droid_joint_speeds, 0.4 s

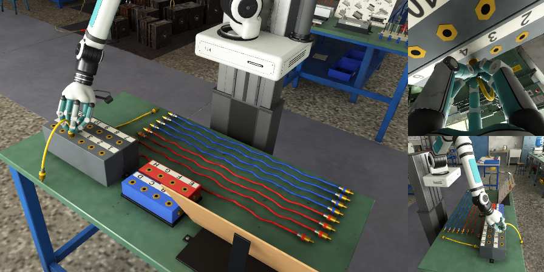R joints 40 49 106 81 23 -126, 578 -299 140, 50 9 -86, 85 15 51, 6, tips 0 -8 139, 10 -5 146, 10 8 145, -10 8 145, -10 -6 146. Torso joints 862. Base. Camera 1140 569 798, -70 -44 -57, -57 82 6

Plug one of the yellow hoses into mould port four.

[0.00, -0.04, 0.02, -0.03, 0.00, 0.03, 0.86, 0.000, 0.000, 0.000, 0.000, 0.000, 0.000, 0.000, 0.000, 0.000, 0.000, 0.000, 0.000, 0.000, 0.000, 0.000, 0.001, 0.000, 0.000, 0.000]
